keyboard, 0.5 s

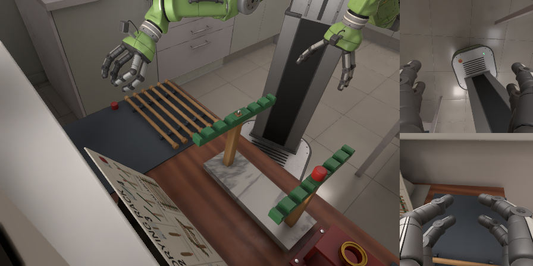R -207 440 612, -54 58 -61, -74 2 68, 34, tips 18 -25 147, 18 25 147, -18 25 147, -18 -25 147. L 401 438 704, -14 99 1, -67 -10 73, 126, tips 18 74 147, 18 -74 147, -18 -74 147, -18 74 147. Base. Camera 652, 4 72 69, 100 -5 0

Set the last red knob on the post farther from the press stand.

R> a43 f61 w81 e20 j1
